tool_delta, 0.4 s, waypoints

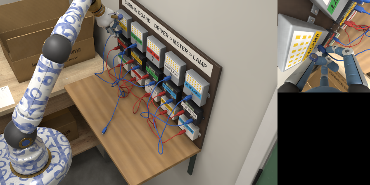R -85 787 1250, 46 84 29, -71 55 -44, 23, tips 0 28 101, 11 9 142, -12 10 143. Base. Camera 1053, 1 68 73, 100 -2 0

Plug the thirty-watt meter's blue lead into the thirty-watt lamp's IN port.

R501499502500500500510t500500499i507503502m493502500 B500500500
